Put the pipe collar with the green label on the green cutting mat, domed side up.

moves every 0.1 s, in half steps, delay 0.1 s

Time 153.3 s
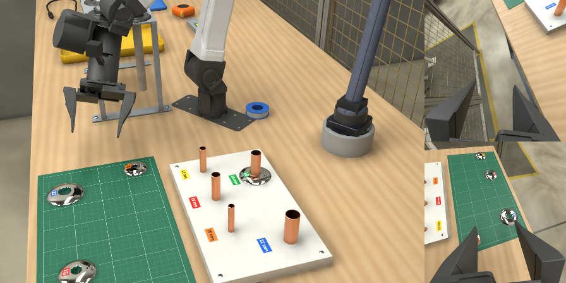C532 R451610441486571431407467485075 L585613348434572478515541590075

hold
R510498499503494503500
R527494497507486505500
R544488495512478508500
R557482494515470511500
R564482496515466513500
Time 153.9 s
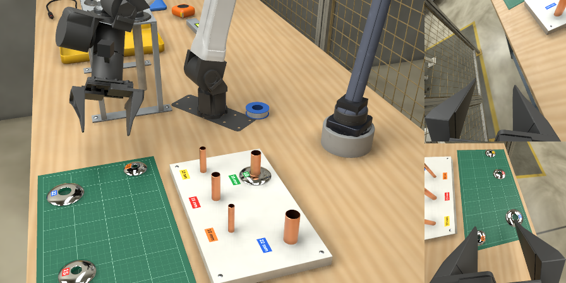C532 R457609440491575434410465473075 L585613348434572478515541590075

R570486496518464514500
R571492495518464514500
R570494496518464514500
R569496499518464514500
R572498499518464514500
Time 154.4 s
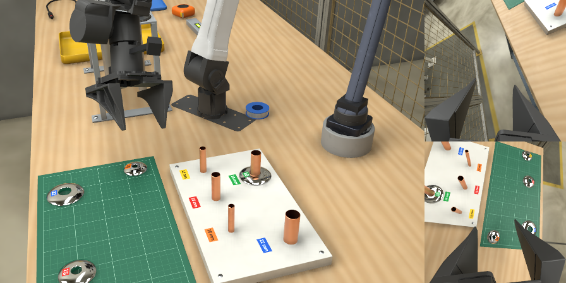C532 R475607438501583445427463443075 L585613348434572478515541590075

R569502499518464514500
R569504499518462514500
R568506497518464514500
R570508496518464514500
R567512499518464514500
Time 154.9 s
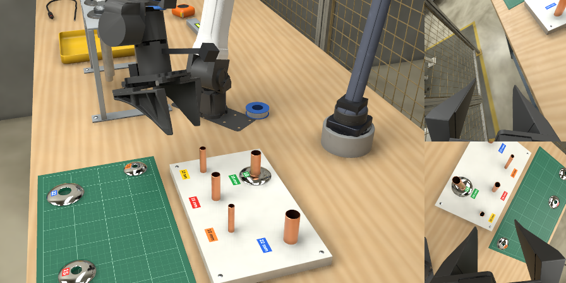C532 R493608437507591459452467419075 L585613348434572478515541590075

R567516499519462512500
R568518500519462512500
R565518500518462514500
R564522501518462514500
R565526500518462514500
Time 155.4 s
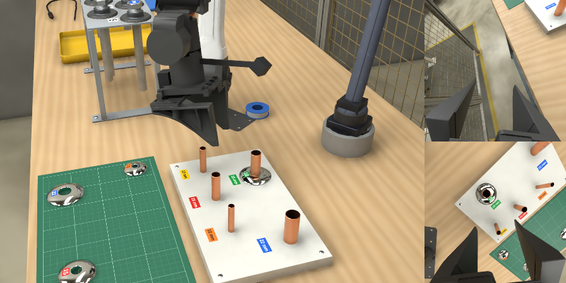C532 R509612436507597476483477404075 L585613348434572478515541590075

R561532501518462514500
R552540501518462514500
R535542503518466514500
R517540504515474511500
R507528502508484506500
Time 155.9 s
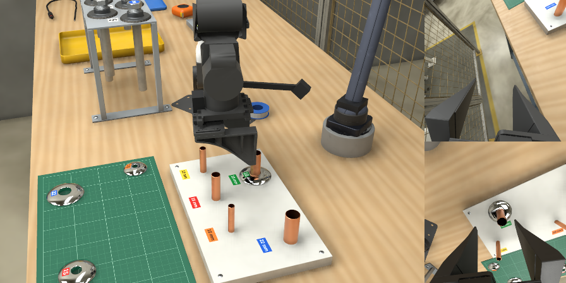C532 R522621436502600491513491401075 L585613348434572478515541590075

hold
R500504500501496501500
R497502500
R499502499
R500500497499500501495
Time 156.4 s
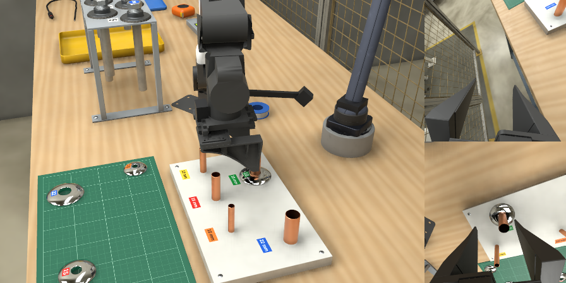C532 R522624436501600495518495402075 L585613348434572478515541590075

R503508489497502503500
R511524476497504506500
R511534476498504504500
R508534488499504501500
R503528494499502501500
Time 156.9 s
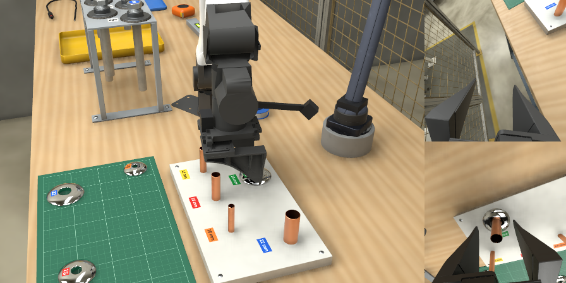C532 R524628433499600493516493402070 L585613348434572478515541590075

R499522499
R497516500
R499514501501500501492
hold
R498514504501500501492
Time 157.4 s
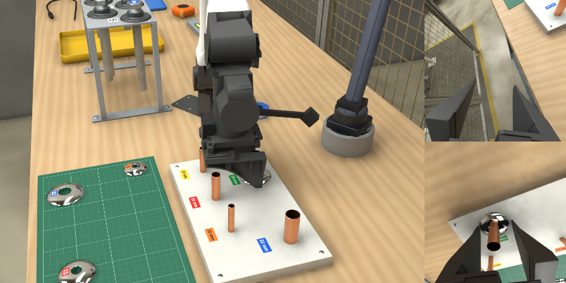C532 R525631432499600492516492402062 L585613348434572478515541590075

hold
R497514500501500501492
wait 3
R500504500
R500490500
R497472500
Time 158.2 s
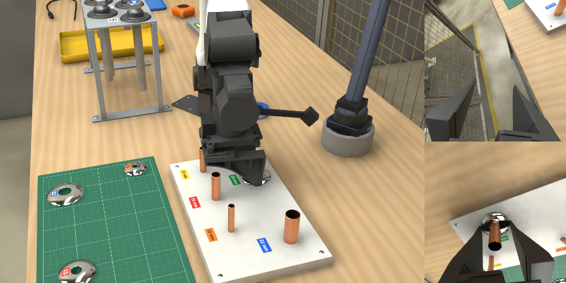C532 R525630432499600492516492402057 L585613348434572478515541590075

R497452497
R500432500499500501500
R497418500496502501500
R478418493487506498500
R457426485479508495500
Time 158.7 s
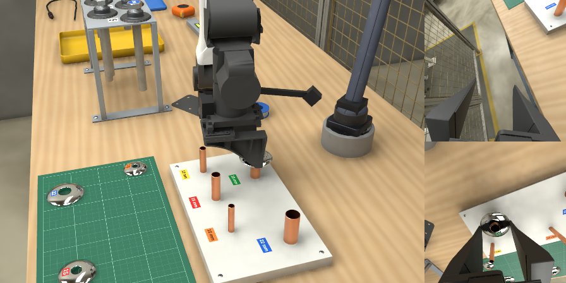C532 R524618432499600493515493401057 L585613348434572478515541590075

R422452474472516496500
R400476464470522497500
R391492461473526500500
R390498460479526500500
R388500461486526502500
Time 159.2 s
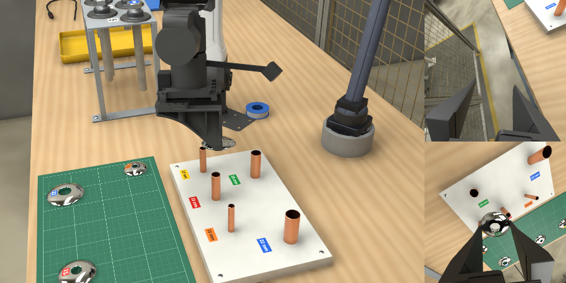C532 R504609426497596472500472404057 L585613348434572478515541590075

R388506461493526504500
R393526463499524501500
R404548466503522500500
R426570478513518496500
R451578488522512494500
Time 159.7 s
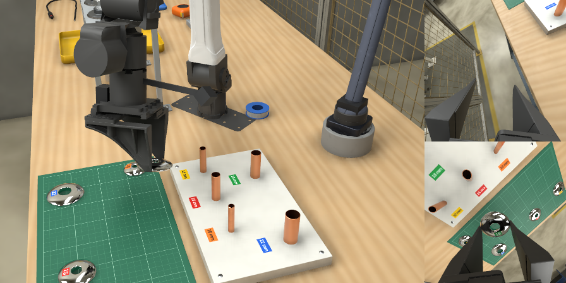C532 R477614417489594469481467407057 L585613348434572478515541590075

R472576496527508491500
R484564501527504491500
R491550502523502493500
R496538504516502494500
R496528504512502495500
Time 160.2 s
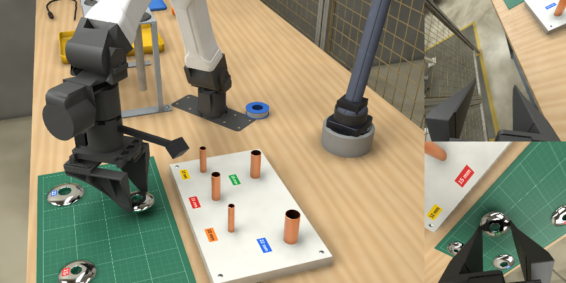C532 R470631416494599488474487404057 L585613348434572478515541590075

R497520503
R497512500
hold
hold
R499504501501500501518
hold
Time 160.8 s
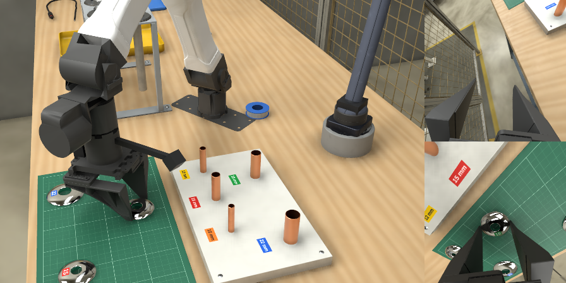C532 R470635416496600493474492404057 L585613348434572478515541590075

R496506504503502500500
hold
R501500507503500500500
R501486507497500503500
R500460508488500505500
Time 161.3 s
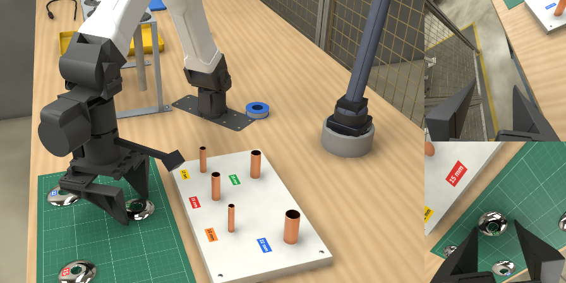C532 R470634415495599491474490404075 L585613348434572478515541590075

R500426506478500509500
R500406506470500511500
R504402516467500514500
R509420524471500510500
R510440523477500507500
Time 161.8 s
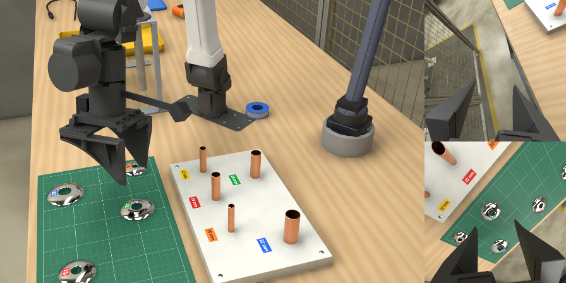C532 R470615418486595471475468409075 L585613348434572478515541590075

R508464515486500505500
R504482507491500502500
hold
hold
hold
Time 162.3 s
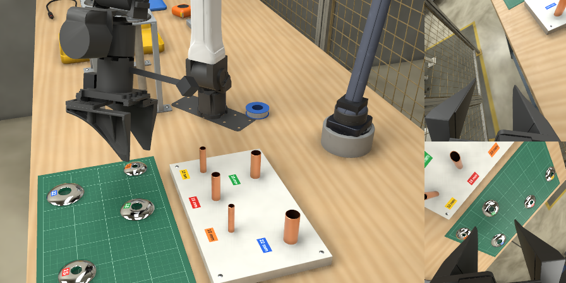C532 R472609421484592463476460411075 L585613348434572478515541590075

hold
hold
hold
hold
hold
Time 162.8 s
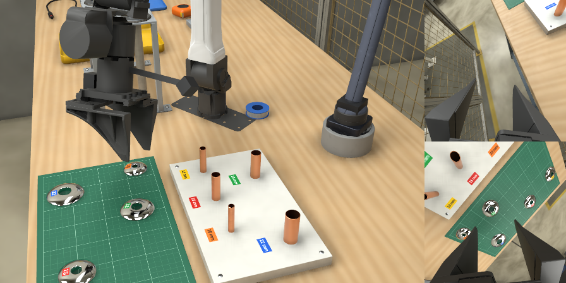C532 R472609421484592463476460411075 L585613348434572478515541590075

hold
hold
hold
hold
hold
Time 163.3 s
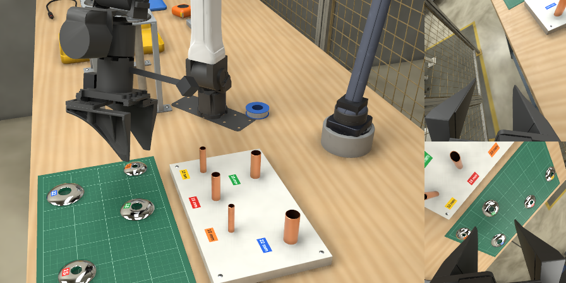C532 R472609421484592463476460411075 L585613348434572478515541590075

done
